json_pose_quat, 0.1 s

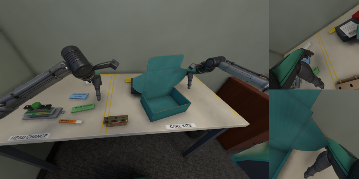R 562 -515 927, 1 0 -100, 100 -7 1, 96, tips 15 -12 123, 21 106 124, 4 106 125, -13 107 122, -28 104 102. L 529 47 983, 0 0 -100, -100 0 0, 96, tips 15 12 123, 21 -106 124, 4 -106 125, -13 -107 122, -28 -104 102. Base. Head -15 32. Camera 151 -24 1284, 73 -23 -64, -26 -96 4
{"right": {"position": [0.562, -0.515, 0.927], "rotation": [0.005, 0.730, 0.683, 0.002], "gripper": 0.096, "thumb": [0.015, -0.012, 0.123], "index": [0.021, 0.106, 0.124], "middle": [0.004, 0.106, 0.125], "ring": [-0.013, 0.107, 0.122], "little": [-0.028, 0.104, 0.102]}, "left": {"position": [0.529, 0.047, 0.983], "rotation": [0.000, 0.707, -0.707, 0.000], "gripper": 0.096, "thumb": [0.015, 0.012, 0.123], "index": [0.021, -0.106, 0.124], "middle": [0.004, -0.106, 0.125], "ring": [-0.013, -0.107, 0.122], "little": [-0.028, -0.104, 0.102]}, "base": [0.000, 0.000, 0.000], "head": [-0.270, 0.555]}

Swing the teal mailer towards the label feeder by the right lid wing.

{"right": {"position": [0.562, -0.516, 0.926]}, "base": [0.001, 0.001, 0.003]}
